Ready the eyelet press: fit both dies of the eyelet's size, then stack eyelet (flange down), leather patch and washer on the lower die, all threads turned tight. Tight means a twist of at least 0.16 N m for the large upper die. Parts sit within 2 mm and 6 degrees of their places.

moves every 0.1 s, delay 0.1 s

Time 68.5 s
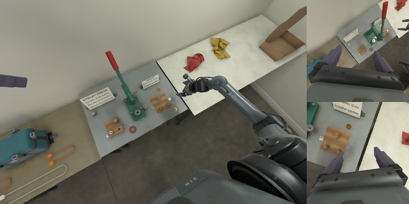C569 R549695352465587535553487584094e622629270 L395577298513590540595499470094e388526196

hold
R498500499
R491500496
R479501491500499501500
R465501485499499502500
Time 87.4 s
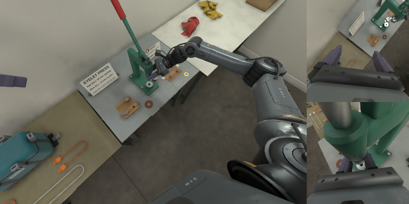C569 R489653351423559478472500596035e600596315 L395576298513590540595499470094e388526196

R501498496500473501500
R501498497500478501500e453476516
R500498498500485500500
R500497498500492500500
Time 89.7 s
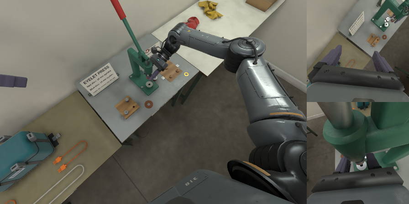C569 R489653350437559450437499578046e575583325 L395576298513590540595499470094e388526196

R500501503500532499500e564523479
R500500505500541500500
R500498506500546501500
R500497506501549501500
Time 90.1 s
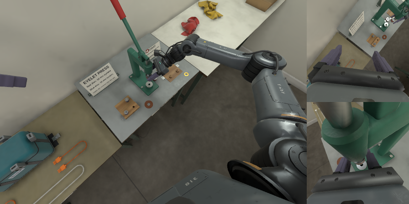C569 R488654351422560481476500597046e599592317 L395576298514590540595499470094e388526196

R500498505501549501500
R501499504500548501500
R502499504500547501500e491516499
R503499504500547501500e476521505
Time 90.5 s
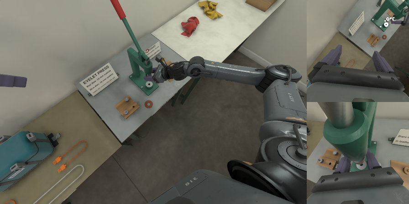C569 R489653353429560537546499589046e611597309 L395576298514590540595499470094e388526196

R503501503500548501500
R503500502500548500500
R503499502501549500500
R504500501501550500500
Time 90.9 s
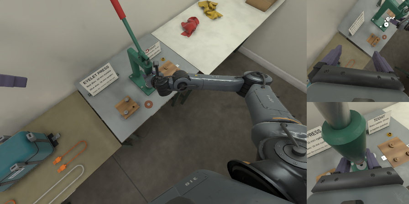C569 R490653355477559577596501528046e588618309 L395576298513590540595499470094e388526196

R505501498500543499500
R504501497499533499460
R503500498500520499460
R500500499500508499460
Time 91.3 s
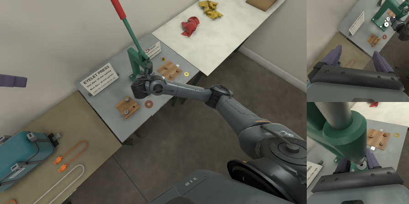C569 R492653355520559578597500475046e570627304 L395576298513591540596499470094e388526196

R500500499500502500500
R500500500
R500500500500500500462
hold
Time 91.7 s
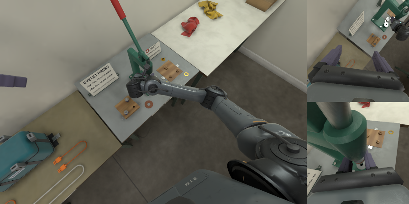C569 R492653355526559576595500468036e567628304 L395576298513590540595499470094e388526196

R500500500500493500500
R499500501500483500500
R498500502500471500500
R496500502501460500500
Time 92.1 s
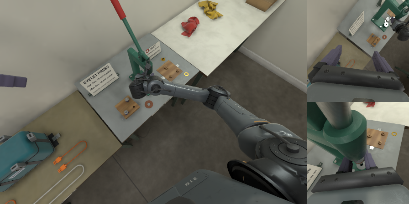C569 R492653355516559579598500480036e572627305 L395576298513590540595499470094e388526196

R494500501501454500500e565446522
R495500500500452499500e564434519
R496501499500452499500
R496501498500453500500
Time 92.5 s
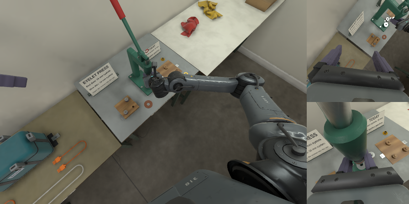C569 R490653355464559572590500544036e597607312 L395577298514590540595499470094e388526196

R496500497500454500500
R496500496500454500500
R497501496500454500500
R497501495500453500500
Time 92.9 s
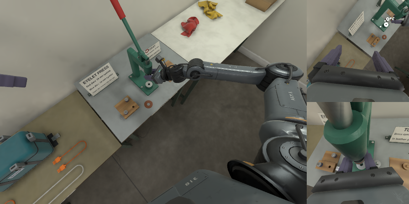C569 R489653353423559525530500595036e610593311 L395576298514590540595499470094e388526196

R498502495500452500500
R499502494500453500500
R500502494500458500500
R500502495500466500500
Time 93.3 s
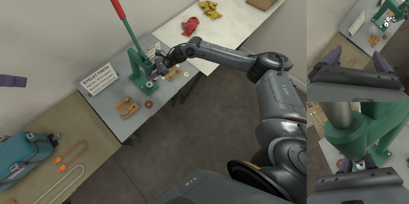C569 R489653351423559474468500595036e597590318 L395576298513590540595499470094e388526196

R500501496500477500500e448476514
R499500498500489500500
hold
hold
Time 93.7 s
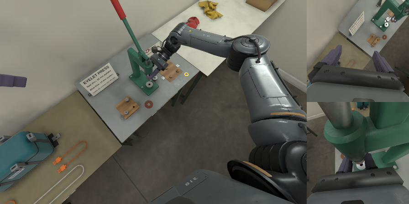C569 R489653350437559449437500578036e576581325 L395576298513590540595499470094e388526196

hold
R499500498500500500511
hold
hold
hold
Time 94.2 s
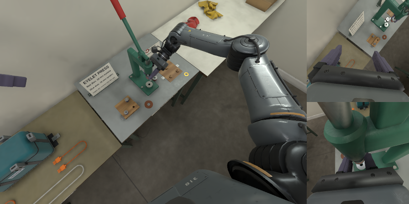C569 R489653350437559449437500578036e576581325 L395576298513590540595499470094e388526196

hold
R501500501
R500501501500503500500
R499501501500513500500
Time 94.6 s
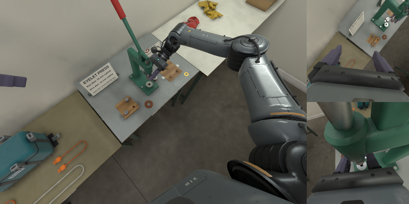C569 R489653350437559449437500577047e576581325 L395576298513590540595499470094e388526196

R499501501500524500500
R500501503500536500500
R500499505500544500500
R500497506500548501500
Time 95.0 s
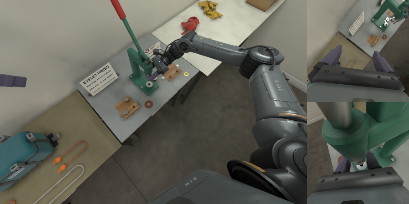C569 R488654351424559473466500594047e595589319 L395576298514590540595499470094e388526196

R500497506501549501500
R501498505500549501500e517507487
R502499505500548501500
R502500504500547501500
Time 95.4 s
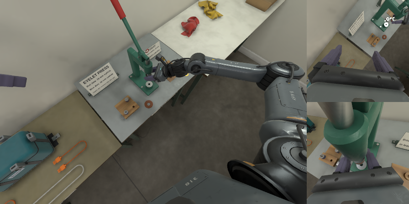C569 R489653354428559536545500589047e610596310 L395576298514590540595499470094e388526196

R503500503500547500500
R503500502500548500500
R502499502501548500500
R503499502501549500500
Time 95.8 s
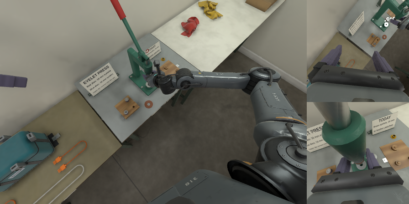C569 R490653355462559571589501546047e599605312 L395577298513590540595499470094e388526196

R505501500500548500500
R505502497499540499500
R504500498500528499460
R502500499500515499460
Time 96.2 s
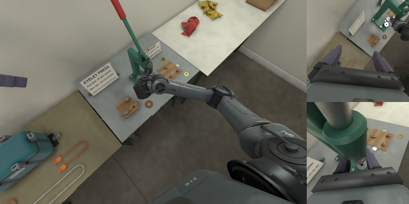C570 R492653355515560579598501481047e572628304 L395576298513591540596499470094e388526196

R501500499500505499460
R500500499
hold
R500500500500500500464
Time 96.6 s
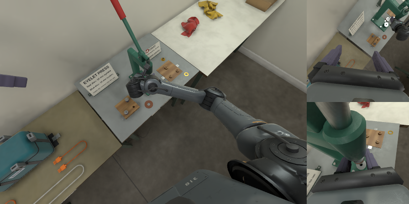C569 R492653355526559576595500468037e566629303 L395576298513590540595499470094e388526196

R501500500500498500500
R500500501500490500500
R499500502500479500500
R497500502501466500500
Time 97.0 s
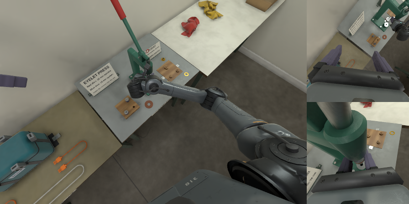C570 R492653355517559579598500479035e572627304 L395576298513590540595499470094e388526196

R495499502501456500500e563456521
R495500500500452500500e569435524
R495500499500452500500e563434514
R496500498500453500500
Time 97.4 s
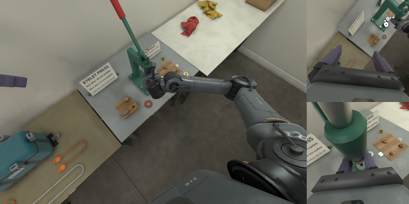C570 R490653355472559576594500534035e593611311 L395577298514590540595499470094e388526196

R496500498500454500500
R496500497500454500500
R497500496500454500500
R497501496500453500500
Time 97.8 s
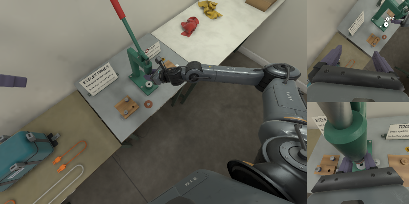C569 R489653353426559533541500591035e611593310 L395576298514590540595499470094e388526196

R498501495501452500500e475488518
R498502495501453500500e458484526
R499502494500454500500
R500502495500460500500
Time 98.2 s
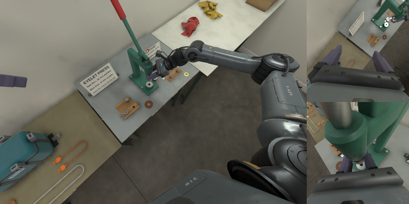C569 R489653352421559483479500598035e601589317 L395576298513590540595499470094e388526196

R500501495500470500500
R500500497500483500500
R499500498500493500500
hold
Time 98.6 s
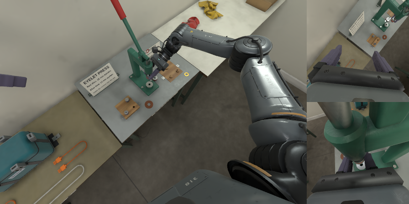C569 R489653350437559449437500578035e576580325 L395576298513590540595499470094e388526196

hold
R499500498500500500511
hold
hold
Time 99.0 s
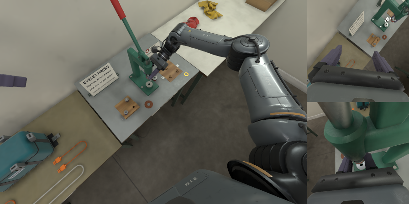C569 R489653350437559449437500578035e576580325 L395576298513590540595499470094e388526196

hold
hold
R500501501500507500500
R500501501500517500500
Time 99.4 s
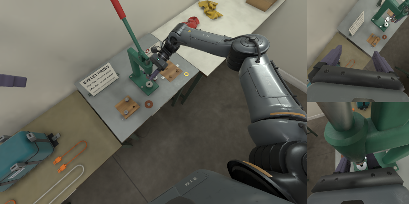C569 R489653350437559450438500578046e576581325 L395576298513590540595499470094e388526196

R500502502500529500500
R499500505501540500500
R499498506501546500500
R500497506500549501500
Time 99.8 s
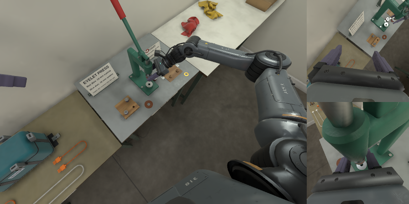C569 R488653351421560485481499598046e598590318 L395576298514590540595499470094e388526196

R500497506500549501500
R501498505500548501500e510509491
R502499505500547501500e494513499
R503500503500547501500e478520505
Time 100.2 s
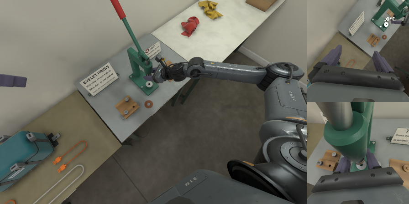C569 R489653354431559541551500586046e611594310 L395576298514590540595499470094e388526196

R503500503500547500500
R502500502500547500500
R502498502501547500500
R504499501501548500500e432569474
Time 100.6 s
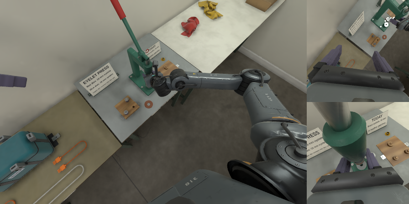C569 R490652355473559576594501533046e596607312 L395576298513590540595499470094e388526196

R506502499500546500500e437547477
R505502497499537499500
R502500499500524499460
R501500499501511499460
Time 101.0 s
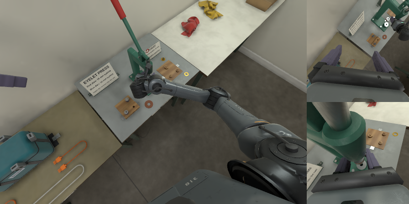C569 R492653355521560577596501474046e570628303 L395576298513591540595499470094e388526196

R500500499500503499460
hold
R500500500500500500500
R501501500500500500490
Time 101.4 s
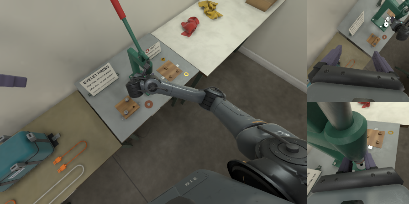C569 R492653355526559576595500468035e566629303 L395576298513590540595499470094e388526196

R500501500500496500490
R499500501500487500490
R498500502500475500500
R496500502501463500500
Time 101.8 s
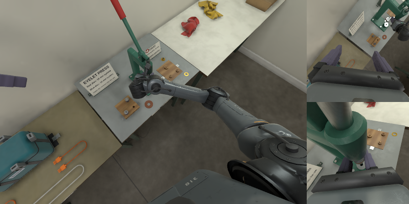C570 R492653355515559579598500482035e569628303 L395576298513590540595499470094e388526196

R495500501501455500500e565447525
R495501500500453500500e567428526
R496501499500453500500e560435511
R496501498500454500500e548458496
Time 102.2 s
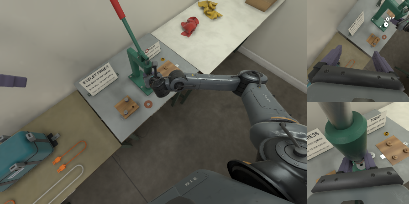C569 R490653354462559571588500547035e595608312 L395576298514590541595499470094e388526196

R496501498500455500500e534471493
R496501497500454500500
R497501496500454500500
R497501496500453500500
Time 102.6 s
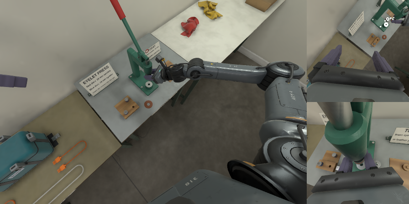C569 R489653353425559530537500593035e610594310 L395577298514590540595499470094e388526196

R498502495500452500500e471488520
R498502495500453500500e453485527
R499503494500455500500
R500502495500463500500
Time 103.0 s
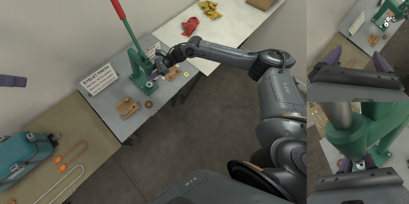C569 R489652351424559473466500594035e600588318 L395576298513590540595499470094e388526196

R500502496500473500500
R499501497500485500500
R499501498
hold
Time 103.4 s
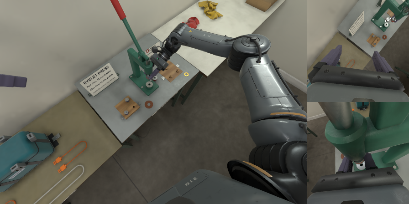C569 R489652350437559449437500578035e576580325 L395576298513590540595499470094e388526196

hold
R499501498501499500511
hold
hold
hold
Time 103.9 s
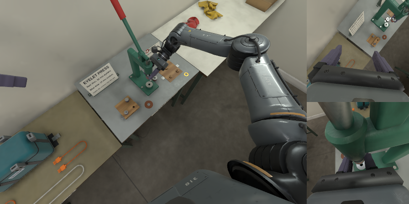C569 R489653350437559449437500577035e576580325 L395576298513590540595499470094e388526196

hold
R500500500500500500500
R500500501500501500500
R499500501500509500500
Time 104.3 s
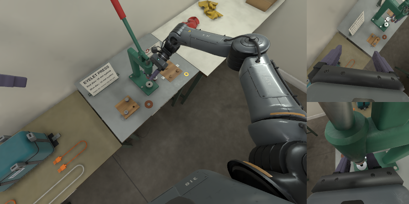C569 R489653350437559449437500577046e576580325 L395576298513590540595499470094e388526196

R499501501500520500500
R500502502500532500500
R500500504500541500500
R499498506500547500500
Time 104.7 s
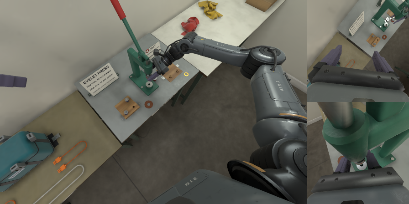C569 R488654351424559474468500595046e592587320 L395576298514590540595499470094e388526196

R499497506500549501500
R500497505500548501500e522507485
R502498505500548501500e506507494
R502499505500548501500e492516500
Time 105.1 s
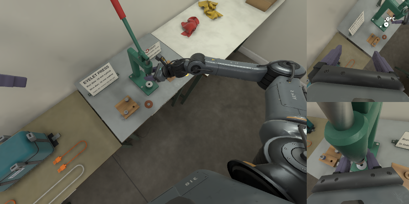C570 R488653353426560531538500592046e610593311 L395576298514590540595499470094e388526196

R503501503500547500500e475523506
R503501502500545500500
R502500502501544500500
R502499502501544500500
